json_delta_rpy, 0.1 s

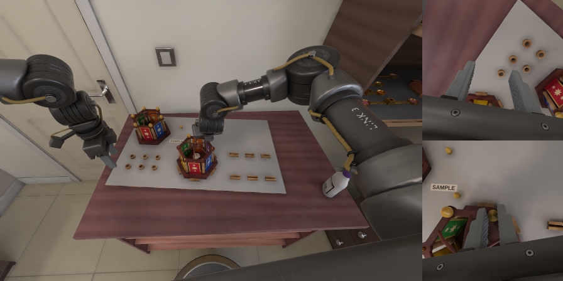R 619 -58 142, 54 4 -84, 8 -100 0, 15. L 498 271 205, 0 0 -100, 98 19 -1, 50. Base. Camera 128 -11 662, 65 -10 -75, -15 -99 0

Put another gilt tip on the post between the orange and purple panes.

{"right": {"position": {"x": 0.2, "y": 0.1, "z": -2.4}, "grip": 0.00}}
